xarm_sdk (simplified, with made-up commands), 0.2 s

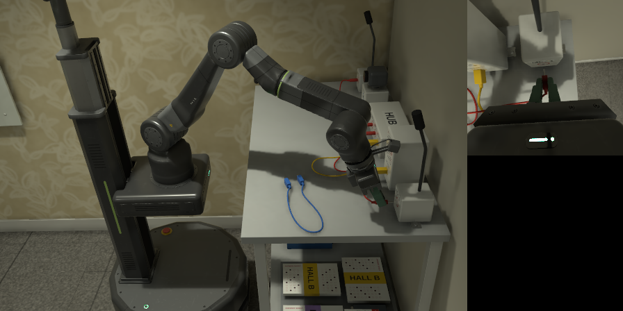R 685 -342 50, 42 -1 -91, -1 -100 1, 11. Base. Camera 451 -1299 843, -11 83 -55, 99 7 -9
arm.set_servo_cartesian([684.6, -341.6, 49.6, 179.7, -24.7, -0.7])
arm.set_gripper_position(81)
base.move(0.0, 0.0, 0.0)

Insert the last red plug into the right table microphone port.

arm.set_servo_cartesian([696.7, -342.2, 49.4, 179.6, -24.6, -0.7])
arm.set_gripper_position(0)
base.move(0.1, 0.0, 0.0)
